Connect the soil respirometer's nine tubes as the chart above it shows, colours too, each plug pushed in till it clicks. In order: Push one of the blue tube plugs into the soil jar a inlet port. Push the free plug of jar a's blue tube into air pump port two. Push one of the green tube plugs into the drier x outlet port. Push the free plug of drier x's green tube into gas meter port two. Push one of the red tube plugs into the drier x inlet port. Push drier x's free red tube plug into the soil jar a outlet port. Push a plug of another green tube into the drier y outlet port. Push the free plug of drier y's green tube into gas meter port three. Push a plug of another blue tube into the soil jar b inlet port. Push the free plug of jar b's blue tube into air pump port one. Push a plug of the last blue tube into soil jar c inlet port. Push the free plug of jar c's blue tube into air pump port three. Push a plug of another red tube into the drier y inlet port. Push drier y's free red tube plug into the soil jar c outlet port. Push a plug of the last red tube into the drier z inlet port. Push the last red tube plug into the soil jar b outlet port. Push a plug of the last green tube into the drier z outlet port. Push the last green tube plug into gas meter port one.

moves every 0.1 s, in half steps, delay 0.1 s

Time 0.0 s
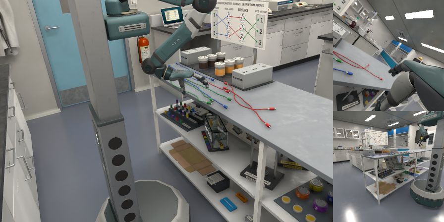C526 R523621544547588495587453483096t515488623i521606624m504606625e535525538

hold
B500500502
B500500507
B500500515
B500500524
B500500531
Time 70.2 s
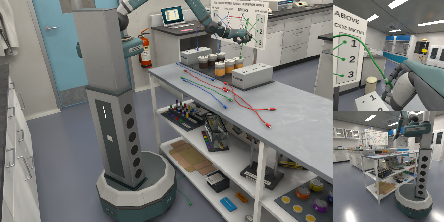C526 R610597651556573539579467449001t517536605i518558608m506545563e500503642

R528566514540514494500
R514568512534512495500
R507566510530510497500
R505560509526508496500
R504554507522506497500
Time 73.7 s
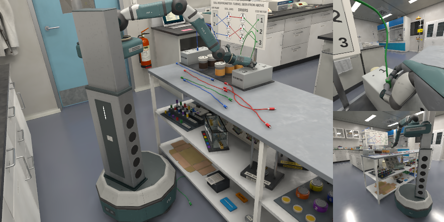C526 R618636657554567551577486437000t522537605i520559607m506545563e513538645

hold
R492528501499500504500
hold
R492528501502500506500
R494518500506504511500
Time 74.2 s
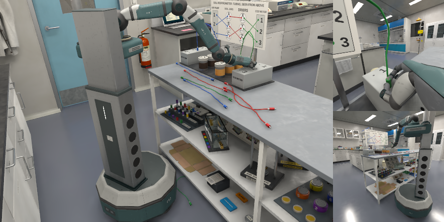C526 R618636657555567551577485438000t522538605i520560607m506545563e513538645

R497510497512506517500
R499504496511508515500
R499500496508506512500t499510495i501488494
Rt500504498i500495498
Rt501499500i500501500
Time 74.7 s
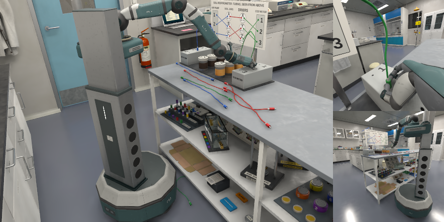C526 R618636657550569553575497434001t520537605i519560608m506545563e513535645

Rt501497500i500503500
Rt501496501i500504500
R500502500
Rt500498500m500500501
Rt498498500i499501500m500499505
R497498499t497498500m500498507
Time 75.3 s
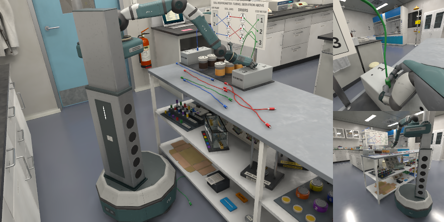C526 R618636657549569553575498433007t521532606i519564608m506545563e513535645

R491490492500502500500t497498500m500499508
R483478485m500500506
R466462479500504500500t499499500
R450454480m500500502
R425456496497498503500
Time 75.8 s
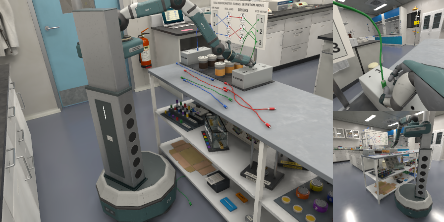C526 R614632654550569553573498432009t518530606i518564608m506544573e512528643

R404464520493492504500
R395478546491486505500
R397492566488480508500
R404506581484474509500
R409514590484470509500
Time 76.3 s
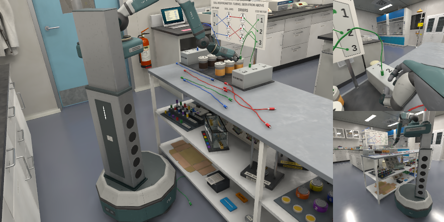C526 R589624660543574552579496439009t518530606i518565608m506543574e504509646

R412518595484468509500
R413522597482466510500
R415522596482464508500
R416522598483464507500
R416524598483462507500
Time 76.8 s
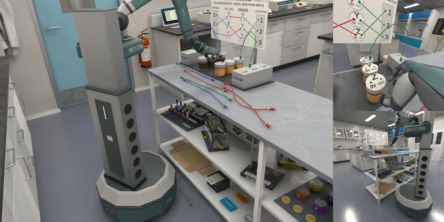C526 R565629683522585548594495466009t518530606i518565608m506543574e499504659

R417524595483462505500
R422522592483462505500
R427522586485464505500
R431524581487466504500
R436526575488468502500
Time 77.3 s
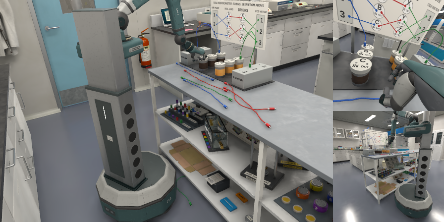C526 R543635707503592538600497500009t518530606i518565608m506543574e493504674

R444528568490472501500
R450530562492474501500
R458532553494478502500
R466534544494482502500
R472536536496486501500
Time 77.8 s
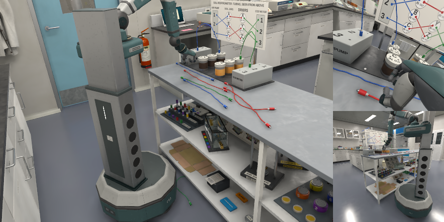C526 R528644723493596528596499526009t518530606i518565608m506543574e489508686

R478534530498490501500
R484532524498492501500
R492528515
R495522510500498500500
R497516505
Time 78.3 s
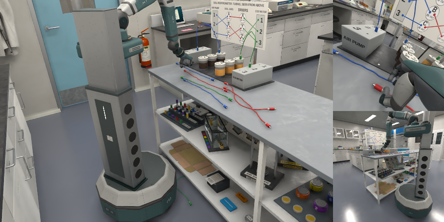C526 R523653730490596525594500535009t518530606i518565608m506543574e489516693

R499508503
hold
hold
hold
R497508505500498500500
R495516510
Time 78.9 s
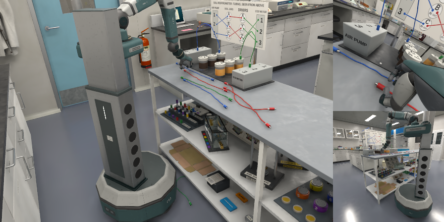C526 R522655731490596525593500536009t518530606i518565608m506543574e490518693

R496522508
R497522505
R499520503
R501516502
R500512500
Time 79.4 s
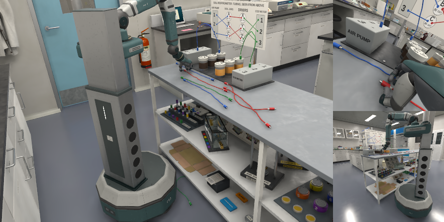C526 R522660733490596525593501537009t518530606i518565608m506543574e490523696

R500508500t500505500i500495500
R500504500
Ri500495500
Ri500496500
Rt500498500i500499500
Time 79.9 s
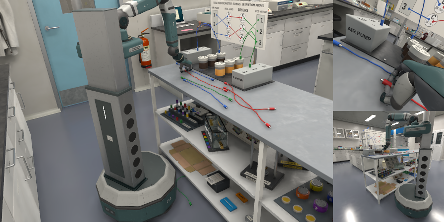C526 R522662733490596525593500537003t518534606i518560608m506543574e491525696

Rt500499499i500498499m500500498
R499502498500500500500m500500497
R499502498504506501500t500502499i500497499m500500497
R500502500512514505500i500498500m500500497
R498502501521522506500m500500497
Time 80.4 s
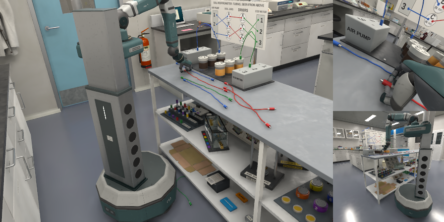C526 R522662732490596526594500535003t518533606i518559607m506544571e491526696

R497504499525528507500t500502500m500500497
R497504499530528507500
R499504498533528504500
R499504498533526504500
R500504500532522502500
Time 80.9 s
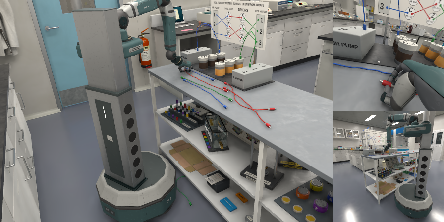C526 R522662733494586551599500512003t518534606i518559608m506544568e492530696

R498504501528518502500
R498504501521512500500
R500504500511506501500
hold
hold
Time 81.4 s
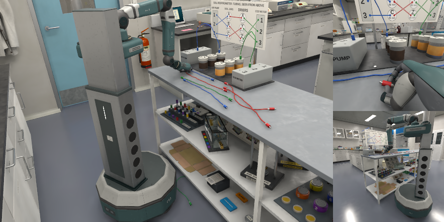C526 R522661734502573568600500498002t518534606i518559608m506544568e493537697

R500500500t501503499i501497499
R500496500t501508496i501492496
R500486500t502514493i503487492m500501499
R498474501t501511495i502489494m500500497
R492460507499494496500t501506497i501494497m500500497
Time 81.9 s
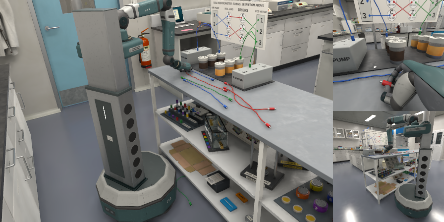C526 R522661734502573568600500497001t518534606i518558607m506544567e493535697

R483444514493488492500m500500497
R469430522489478485500m500501498
R463420529483470478500
R479418528479468473500t501507497
R502424520476470470500t501509496i502492496
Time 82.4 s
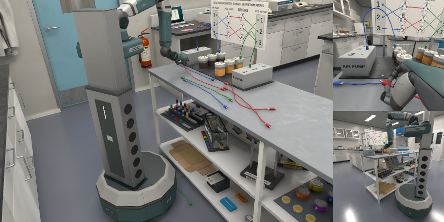C526 R516644738500579562599490513002t518534606i518558607m506545563e487520697

R530434507473474467500t501508496
R550442499472478465500t501506497i501494497
R567452492471480463500
R581460485470482463500
R593470477468486464500t500508496i501493496
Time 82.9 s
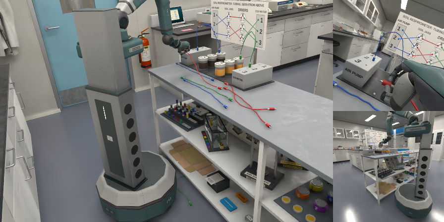C526 R526627738515590541585467541002t518534606i519558607m506545563e483504690

R598478473468486464500t501509495i502491495
R604486469466488465500t501511494i502490494
R607492466464490465500t501512494i502488494
R606494464464490467500t501514493i502487493
R602496466466490471500i503487492
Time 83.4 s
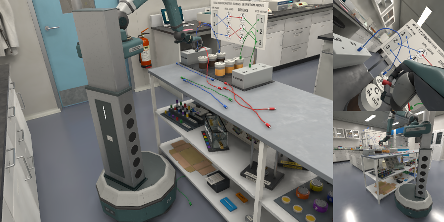C526 R554622731542589516566458563001t518535605i518557607m506545563e489504683

R597496467468492472500t502516491i503485491
R591498469469492474500
R585498471469492476500
R581498472470492478500
R578500473471492480500
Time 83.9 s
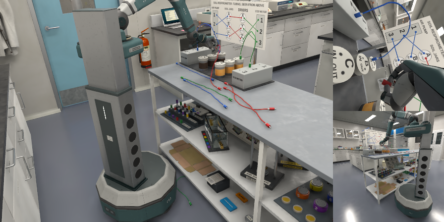C526 R580621722563577494550465579001t518535606i519557607m506545563e496512678

R572500477473492481500
R567500479474494483500
R560502479476494483500
R555502481476494483500
R551504482476494484500t501515493i502487493
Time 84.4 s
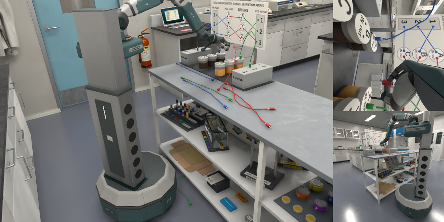C526 R600620715576562481539480590001t518535606i519557607m506545563e502521675

R546508486477494486500t501513494i502488494m500500499
R538514488479494488500t501511495i501490495
R526520490484496490500t501507496i496493496
R518524492489496493500t503508496
R510524497
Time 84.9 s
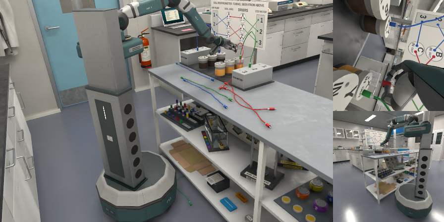C526 R612623711584548474533494594001t517535606i521557608m506545562e506531674

R502522499i501493497
R498518501500500500500
R498514501
hold
hold
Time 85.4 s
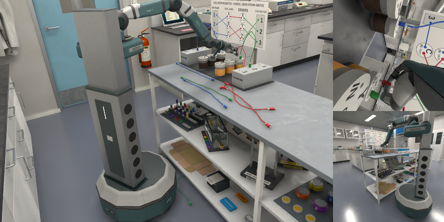C526 R613628710585546473532496595002t519535606i518557608m506545562e507536674

hold
R500500500
R500502500497498499500
R498504501494496494500
R497504503493496492500
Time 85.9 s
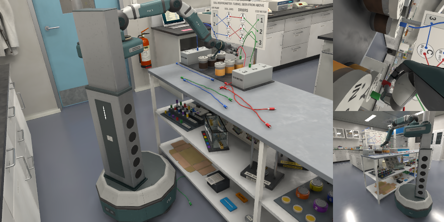C526 R613629711586544473531497595002t519535606i518557608m506545562e507537674

R497504503494496494500
R499504503494498495500
R500506500497498497500
R500508500
R500508500
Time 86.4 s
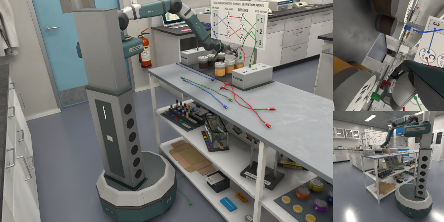C526 R613630711588539474529500596002t519535606i518557608m506545562e507539675

R500510500501500502500
R499512498502502506500i502492495
R499512498502502508500t501510495i502490494
R499514498502502508500t501512494i502489493
R499516496503502510500t502513493i503487492
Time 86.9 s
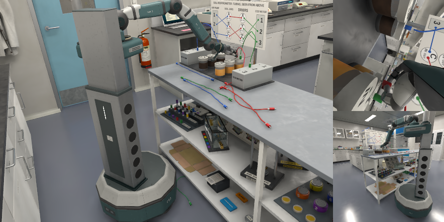C526 R613631711587542473530499596001t518535606i519557608m506545562e507539675

R497516497503504510500t503514493i503486492
R497518497504502507500t503516492i503485491
R498522494503502503500
R498526494
R496528493501502502500t504515492
